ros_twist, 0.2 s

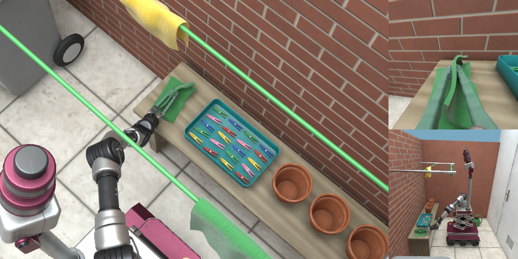R 717 402 503, 96 16 -22, 19 -97 15, 2. Camera 24 -278 2602, 28 23 -93, 67 -75 2

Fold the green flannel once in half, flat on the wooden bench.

twist: {linear: {x: -0.056, y: 0.041, z: -0.026}, angular: {x: -0.46, y: -0.34, z: -0.12}}
gripper: {position: 0.000}
